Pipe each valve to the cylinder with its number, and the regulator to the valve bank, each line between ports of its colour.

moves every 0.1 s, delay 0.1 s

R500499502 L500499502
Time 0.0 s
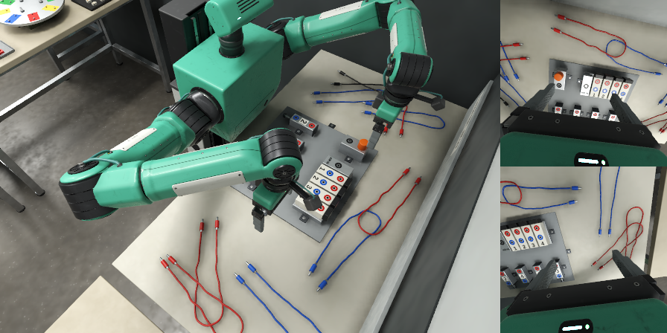C555 R511674340500600500441500420110e420637335 L587676400500600500440500420110e608636490

R500498502 L500498502
R500494501e502494500 L500494501e500496498
R499488501e501489500 L499489501e500490498
R499483502e501484499 L499484502e500485499
R499480502e502481499 L499480502e500482499
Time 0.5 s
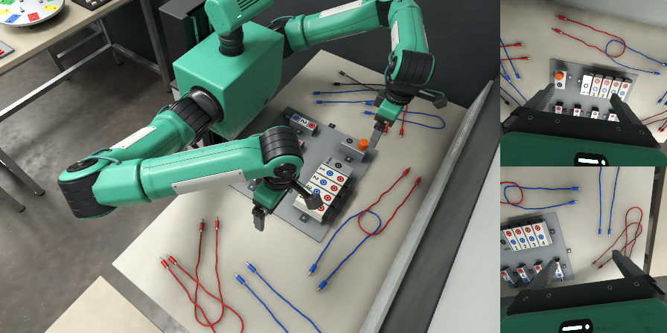C555 R511672339500600501441501420110e420635335 L587674400500600500440500420110e608633490

R500475502e503478500 L500475502e500479498
R500473502e503476500 L500473501e499478498
R500474502e502477500 L500474501e499479498
R500478501e502478500 L499478502e500481498
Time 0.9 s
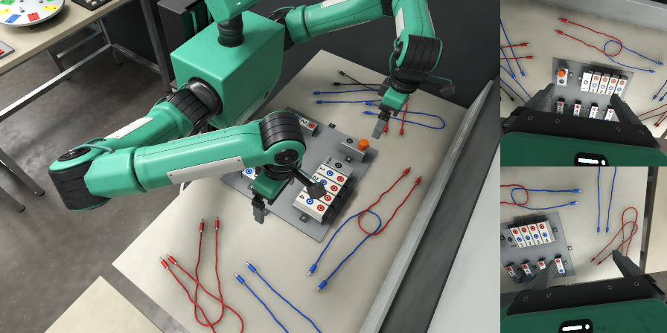C555 R511662340500600500441500420110e420626335 L587664400500600500440500420110e608624490

R500480501e502480500 L499480502e501482499
R500479502e502480499 L500479502e500481499
R500479502e502480499 L500479502e500481499
R499480502e501480500 L500481502e500481498
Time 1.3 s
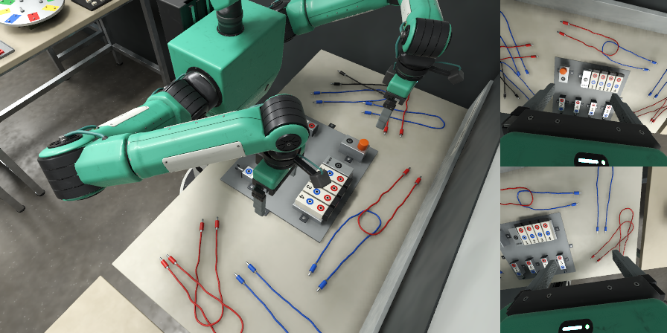C555 R511654340500600500441501420110e420617335 L587656400500600500440500420110e608615490

R499479501e502479500 L500480501e500481498
R500479501e502479499 L500479501e500481498
R500478502e502478499 L499478502e500480498
R500478502e502478500 L499478502e500480499
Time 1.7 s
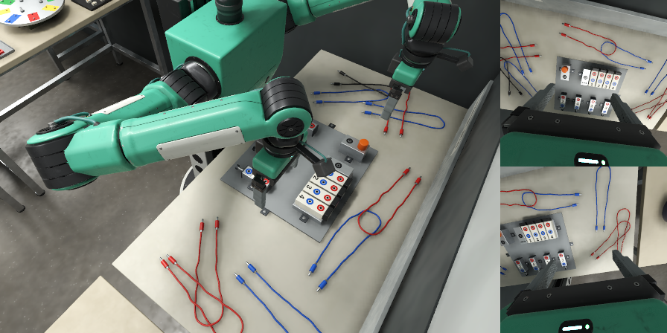C555 R511644339500600500441501420110e420608335 L587646400500600500440500420110e608606490

R499479502e502479500 L500479502e500481499
R499479502e502480499 L500479502e500482498
R500479502e502480499 L500479502e501482498
R500478502e502478500 L500478501e500480498
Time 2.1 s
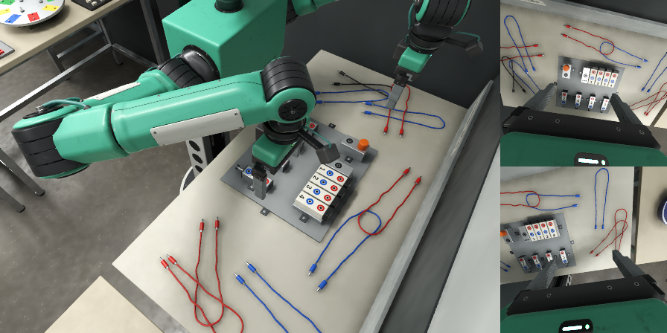C555 R511635340500600500441500420110e420600335 L587637400500600500440500420110e608598490

R500479502e502478500 L500480502e500480499
R500478502e502479500 L499479502e500480499
R499479502e502480499 L499479502e500482498
R499479502e502480499 L500479502e500481498
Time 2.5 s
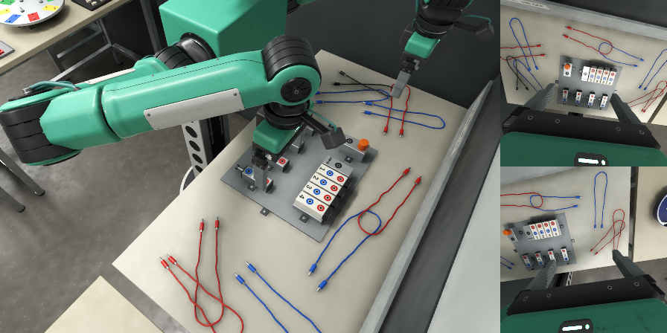C555 R511627340500600500441501420110e420591335 L587629400500600500440500420110e608589490

R500480501e502479499 L500481502e501481499
R500485502e501481499 L499485502e502483499
R500490502e501487499 L500490502e501489498
L500496502
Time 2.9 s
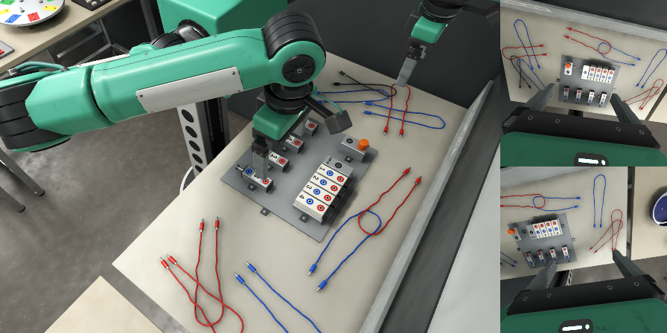C555 R511619340500600500440501420110e420582335 L587621400500600500440500420110e608580490

hold
hold
hold
hold
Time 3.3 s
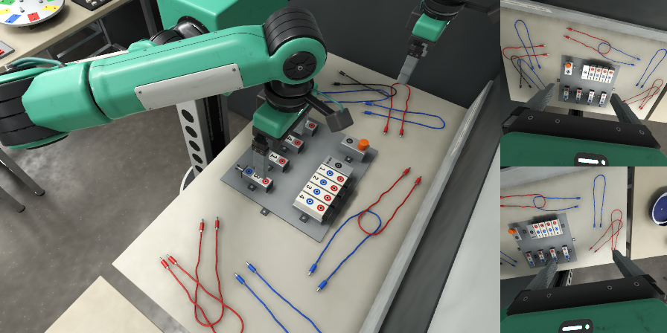C555 R511618339500600501441501420110e420581335 L587620400500600500440500420110e608579490

B497497500
B488490500
B475481500
B465473499
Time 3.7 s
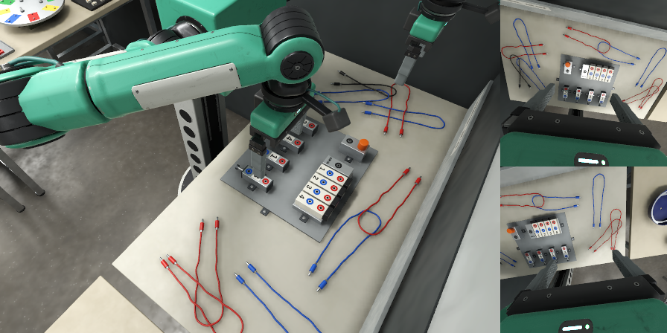C555 R508618340499600500441500420110e417581335 L585620400500600500440500420110e606579490

B459468499
L494497500 B459468499
B465472499
B476481499
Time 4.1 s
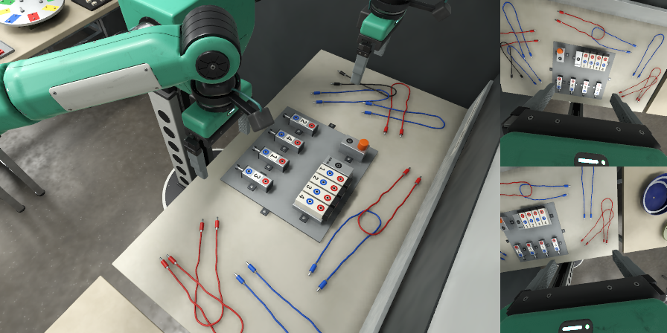C555 R486617339501600500440501420110e395581335 L562619399501600500439500421110e585579489

B488491500
hold
hold
hold
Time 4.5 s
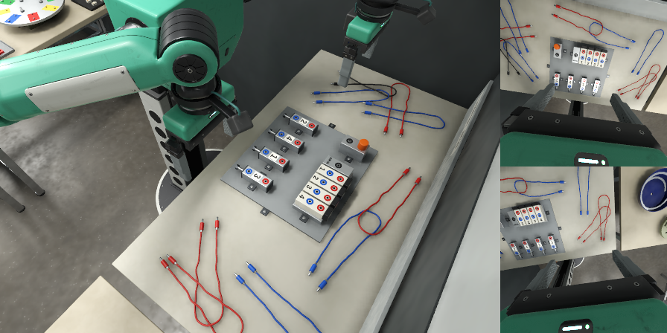C555 R480618339500600500440500420110e388580335 L556620399500600500439500420110e577579489

hold
hold
hold
hold
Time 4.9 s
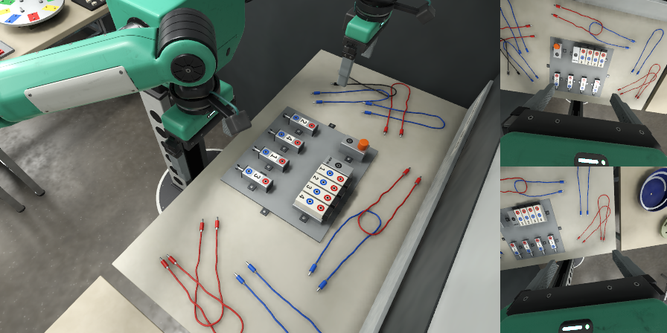C555 R478618339500600501440501420110e387581335 L555619398501600500439501421110e577579489

hold
hold
hold
R498499502
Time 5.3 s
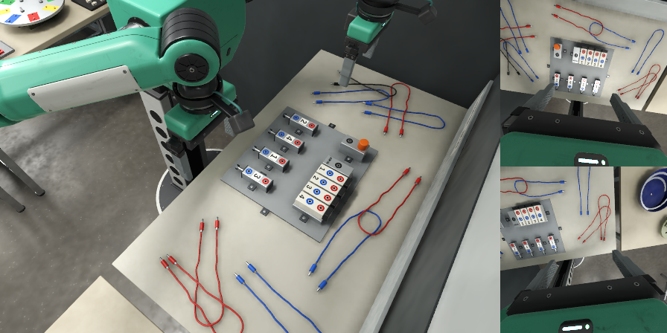C555 R479618339500600500440500420110e388581335 L556620399500600500439500420110e577579489

R500500503501500499500
R504502506502500499500
R507503508503500499500
R510504510504500499500
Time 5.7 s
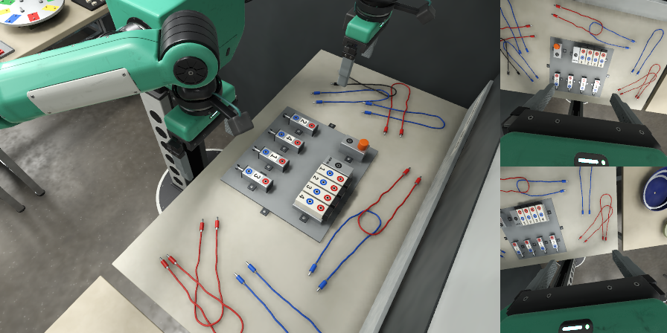C555 R480619340501600503440503420110e388581334 L555619399500600500439500421110e577579489

R512506512506501498500
R513508515508501498500
R515509517509501498500
R517509520510502497500e514507493
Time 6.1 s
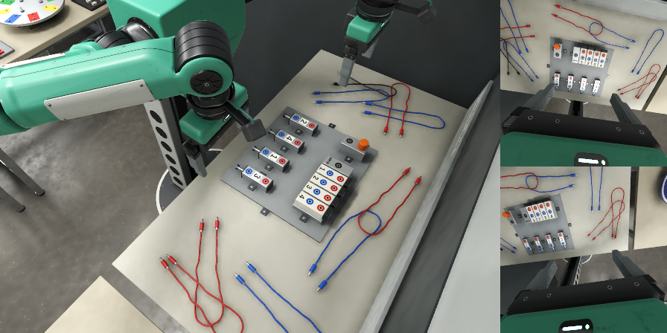C555 R485622345504599512440512421110e391582333 L555619399500600500439500421110e577579489

R519510523511502497500e515508492
R521510525513503497500e516508492
R522510527515503497500e517509492
R523510528516504498500e518511491
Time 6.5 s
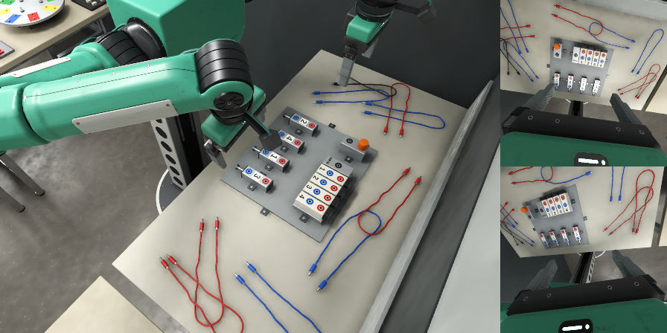C555 R494626354508595529437528427110e396584330 L555619399500600500439500421110e577579489

R524510530517505498500e519513491
R525509532519507498500e519515491
R526507533521508499500e520516491
R527505533522508500500e521519490
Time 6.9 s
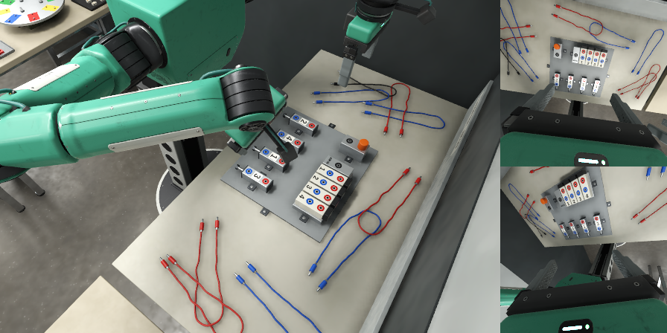C555 R505631366514584552433547443110e404590327 L556619399500600500439500421110e576579489

R528504533523509501500e521522490
R528503531524511502500e520524491
R529502529525512503500e520525492
R529501527526513505500e520526493
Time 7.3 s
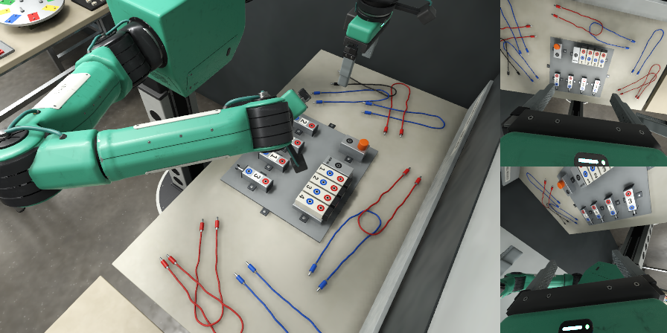C555 R517633379522562575425560473110e412598323 L556619399500600500439500421110e577579489

R530500524527514507500e519531493
R531500520528515508500e519533494
R532501515528516510500e517536495
R532502511529517512500e517538497
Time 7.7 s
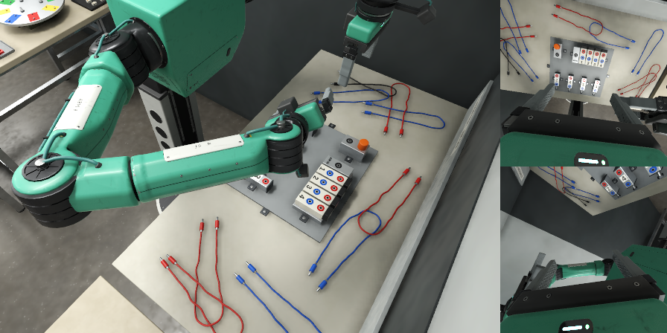C555 R529634387533535588418557508110e420610320 L555619399500600500439500421110e576579489

R533505505529517513500e514539498 Le500503498
R536508499531519516500e513541499 Le501502498
R543514491534522522500e513542501
R554523480539527530500e518541504
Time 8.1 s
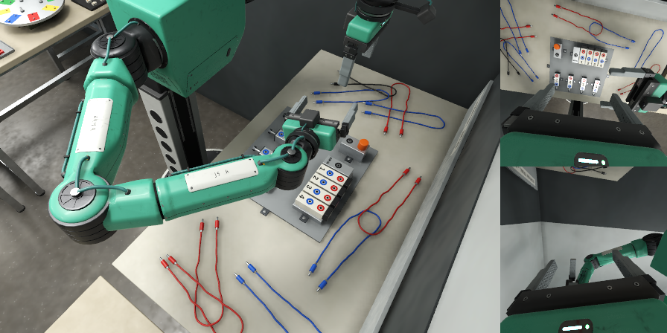C555 R546637388555502584418520553110e425626319 L555619399500600500439500421110e576579489

R562532469541530536500e523533506
R563540462539531539500e525520506
R558547460536531540500e528509506
R550550461534531540500
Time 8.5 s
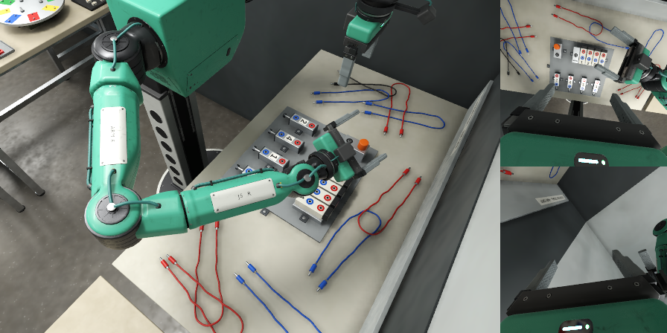C555 R571652374586500551457446572110e434639320 L556620399500600500439500421110e577579489

R540553462532531540500
R529555463529532538500
R517554466526533537500e533487509
R505552471524533535500e531481509
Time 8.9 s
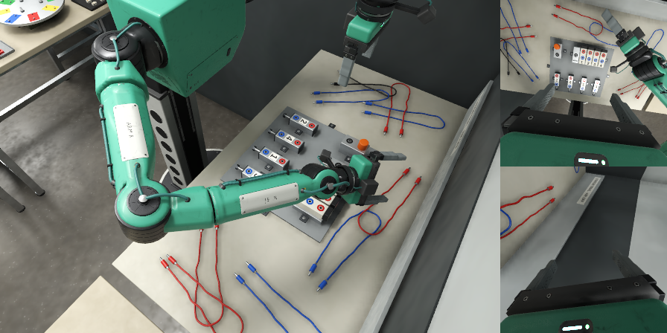C555 R586676358592536516527413540110e446638323 L556619399500600500439500421110e577579489

R495547474521534533500e530480510
R487543479519534532500e531484512
R480536484516533530500e528486512
R474530488513532529500e527486513 Le501504498
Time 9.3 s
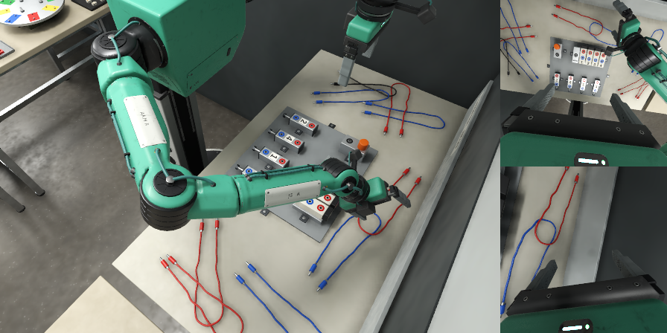C555 R583696347567574494573433487110e458631327 L556619399500600500439500421110e577579489

R470523491510532527500e526486513
R469515495508531525500e524485513 Le501501498
R467510498506529524500e523487514
R468503500504526522500e520488513
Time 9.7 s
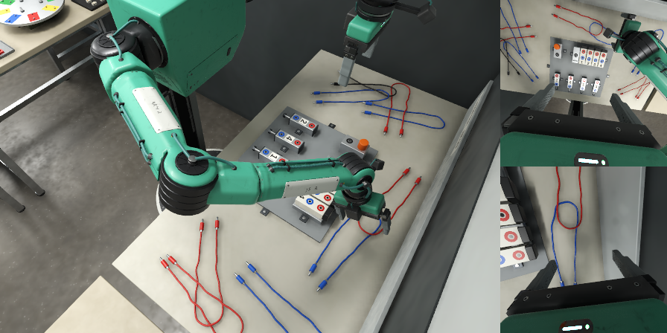C555 R570706343528595484576468443110e468625331 L556620399500600500439500421110e577579489

R469497502502525521500e519490513
R471493504501523519500e518489513
R474491505500520517500e515490512
R477489506500518516500e515492512
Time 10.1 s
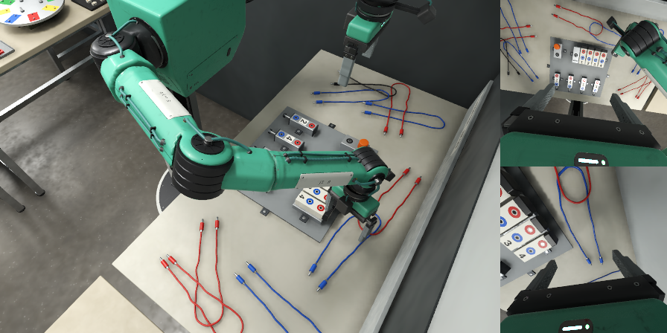C555 R557705344493598483556490418110e475619336 L556620399500600500439500421110e577579489

R479488506499516514500e513496510
R482487506498514512500e512494510
R484488506498512511500
R488488506499510509500
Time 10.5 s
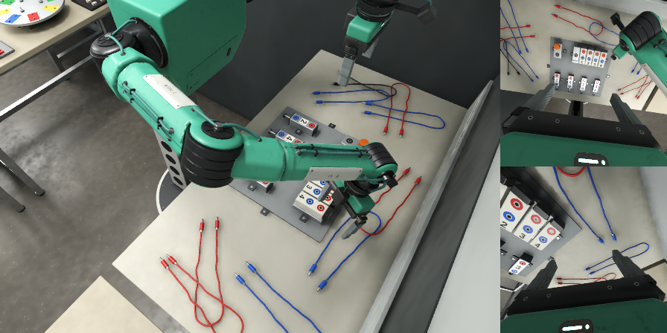C555 R549700347470594486537498407110e479615340 L556620399500600500439500421110e577580489

R490491505499508507500
R492492503499505506500
R494494502499503504500e505498505
R496497502499502502500e505500504
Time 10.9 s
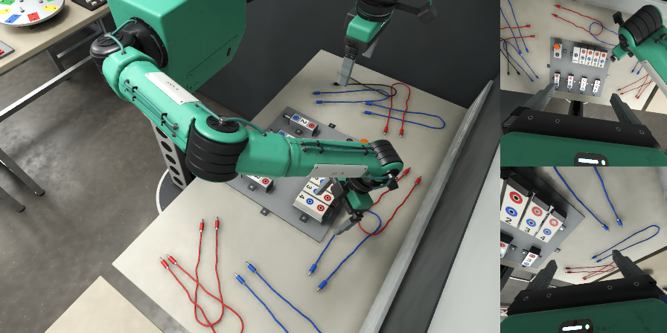C555 R546696348459590489527500404110e481614342 L556619399500600500439500421110e577579489

Re504501503
R499499501
hold
hold
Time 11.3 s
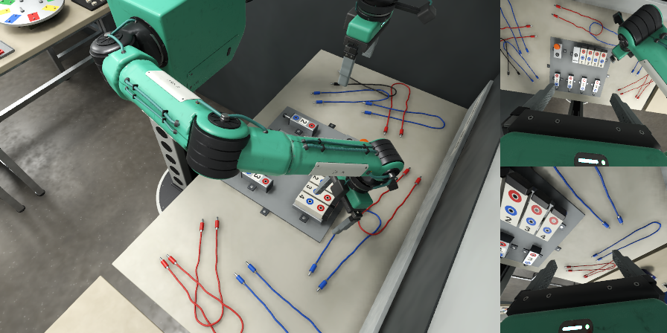C555 R545696348458590489526500403110e482613342 L556619399500600500439500421110e577579489

hold
hold
R498499501
hold
R498498501
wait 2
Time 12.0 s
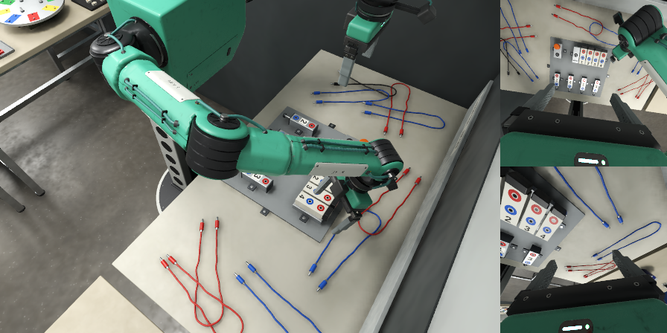C555 R545696348458590488526500403110e481612342 L556619399500600500439500421110e577579489

R500505498500495503497 L506498510500501500500
R500513494498489506475 L513497521500502500500
R501522491496483509500 L522497533500503500500e510504531
R502527488494479510467 L529497541500503500500e511505539
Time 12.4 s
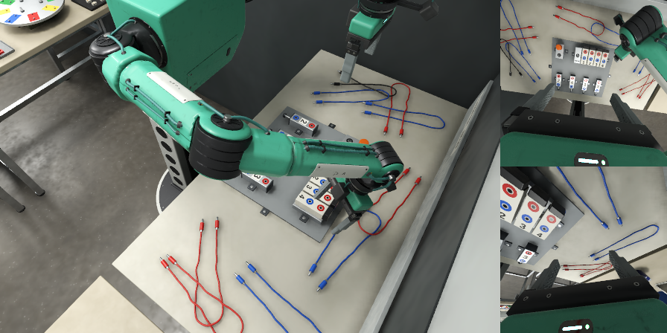C555 R545698347455588485533500406087e484615344 L558619402500600500438500421110e579580493

R502531485493477511500 L532500545500504500500e512510543
R503533483492475511472 L532505546500505500500e512514543
R503533484491476510500 L530515543500505500500e512519542
R504530485491478508500e512529515 L528524540500505500500e511523539
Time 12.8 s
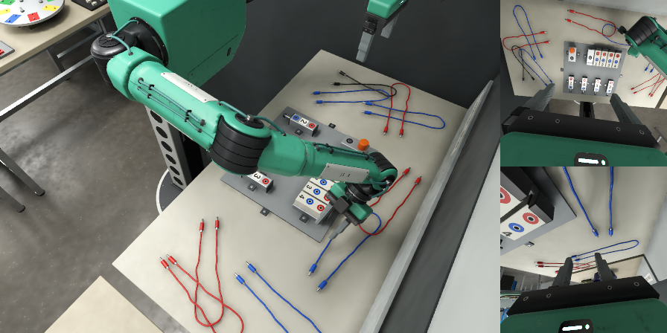C555 R546712341450578461562501422036e492623351 L572620420500600500434500425110e584583511

R503523488492482506500e507527509 L525533536500505500500e509525536
R501517492494487504500e502521505 L523537533501505500500
R500507496 L521538532501505500500
R499502498499498500497 L522538533500505500500
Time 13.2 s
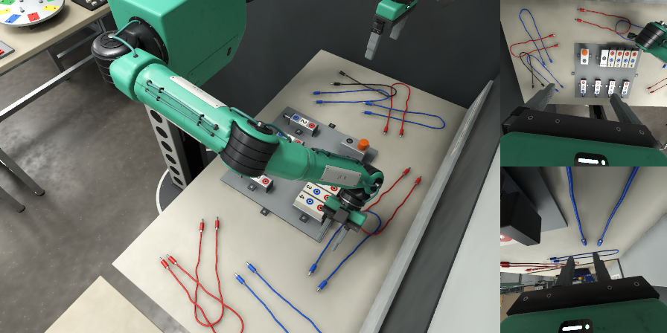C555 R548722336456568441580501441036e495632355 L584633436500600500428500431110e587593528

R499499499500499500497 L522539533500505500500
R499499500500500500500 L522539532500505500500
R498499500 L522539532500505499500
L521538531500505499500e495519528
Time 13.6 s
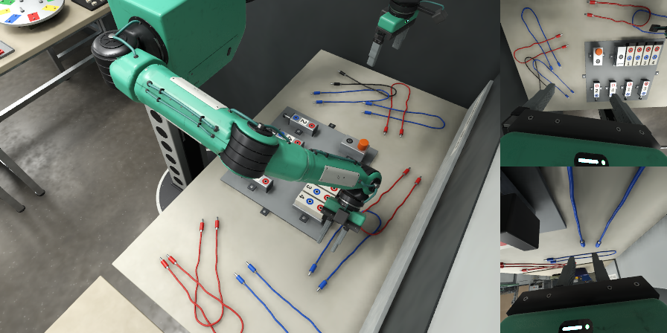C555 R548723335457567439582501442033e495633355 L595650450499600499423499436110e588605543

L522539532500505500500e494517525
L522538532501505500500
L522538533501505500500
L522538532500505500500
